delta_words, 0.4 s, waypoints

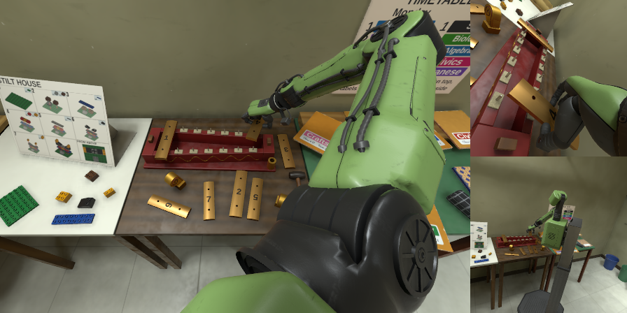R 86 575 586, 7 98 21, -94 -1 35, 21, tips 18 22 107, 19 71 108, 6 45 63, -10 43 55. Base. Head -46 53. Camera 691, 0 80 60, 100 0 0

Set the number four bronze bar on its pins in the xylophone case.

R up 2 near 1 ccw 1 close 15t501520492i502481491m500500500r500499501 B466496623
